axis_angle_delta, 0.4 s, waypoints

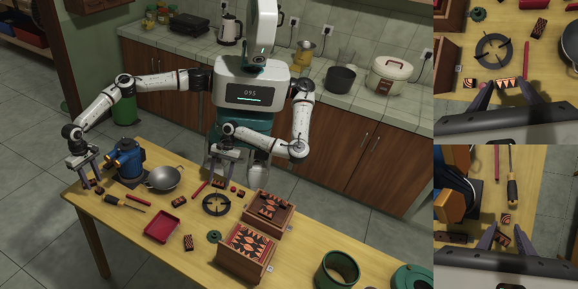R 421 -634 55, 8 15 -98, 90 -44 0, 47. L 317 -91 37, 37 -9 -93, -24 -97 0, 69. Base. Camera 1266 -99 1056, -76 -1 -65, -8 99 7

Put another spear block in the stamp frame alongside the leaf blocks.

right position: 0.0 0.0 0.0
left position: -0.1 0.0 -0.9; rotation: -0.81 0.19 -0.56 0.1
base: 0.0 0.0 0.0
